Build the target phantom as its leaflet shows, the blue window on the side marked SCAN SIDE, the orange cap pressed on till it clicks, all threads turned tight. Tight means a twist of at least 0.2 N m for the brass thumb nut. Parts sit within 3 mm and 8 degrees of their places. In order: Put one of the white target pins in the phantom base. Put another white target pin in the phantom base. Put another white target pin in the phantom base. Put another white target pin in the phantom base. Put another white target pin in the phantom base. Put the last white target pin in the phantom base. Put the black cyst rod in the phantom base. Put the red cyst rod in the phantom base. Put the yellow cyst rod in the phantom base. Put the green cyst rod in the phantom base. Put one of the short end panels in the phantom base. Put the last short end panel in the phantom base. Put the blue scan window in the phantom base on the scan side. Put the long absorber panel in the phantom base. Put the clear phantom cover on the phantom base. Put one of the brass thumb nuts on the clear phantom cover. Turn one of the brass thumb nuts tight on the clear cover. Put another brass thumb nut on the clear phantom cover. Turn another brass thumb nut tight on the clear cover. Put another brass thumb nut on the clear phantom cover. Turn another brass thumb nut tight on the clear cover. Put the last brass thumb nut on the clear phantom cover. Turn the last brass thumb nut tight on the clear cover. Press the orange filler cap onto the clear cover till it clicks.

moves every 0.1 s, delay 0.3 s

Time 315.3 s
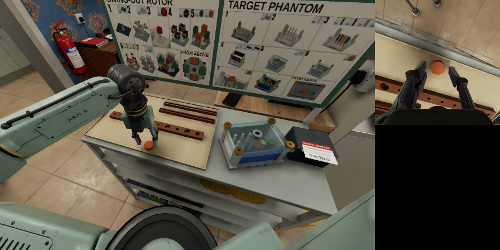C548 R461610331500600500400500496051e405559260 E477547

R500513500
R500509500
hold
R500500500
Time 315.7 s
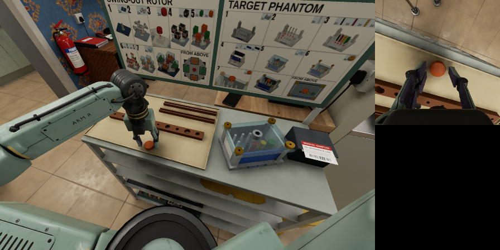C548 R461615331500600500400500496051e404562261 E477547

R500499500500500500477
R500500500
hold
hold
hold
